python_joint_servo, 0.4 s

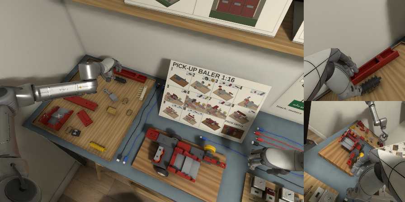R joints 58 57 -42 91 111 -86 -61, 633 -249 148, 0 1 -100, -23 97 1, 40, tips 14 23 134, 25 79 135, 6 79 135, -11 79 131. L joints 32 80 -53 96 28 -36 72, 687 559 73, 23 6 -97, -94 -23 -24, 33, tips 15 -26 134, 26 -76 135, 7 -75 135, -11 -43 71. Torso joints 739. Base. Camera 274 -42 852, 42 35 -84, 61 -79 -2
right.servo_j([1.007, 0.998, -0.730, 1.593, 1.942, -1.493, -1.063])
right.gripper.move(0.040)
right.move_thumb(0.014, 0.023, 0.134)
right.move_index(0.025, 0.079, 0.135)
right.move_middle(0.006, 0.079, 0.135)
right.move_ring(-0.011, 0.079, 0.131)
left.servo_j([0.556, 1.391, -0.924, 1.671, 0.494, -0.625, 1.248])
left.gripper.move(0.033)
left.move_thumb(0.015, -0.026, 0.134)
left.move_index(0.026, -0.076, 0.135)
left.move_middle(0.007, -0.075, 0.135)
left.move_ring(-0.011, -0.043, 0.071)
torso.move(0.739)
base.move(0.000, 0.000, 0.000)

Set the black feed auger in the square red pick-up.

right.move_ring(-0.011, 0.080, 0.131)
left.servo_j([0.551, 1.379, -0.921, 1.667, 0.479, -0.628, 1.254])
left.move_thumb(0.015, -0.027, 0.134)
left.move_middle(0.007, -0.076, 0.135)
left.move_ring(-0.011, -0.043, 0.070)
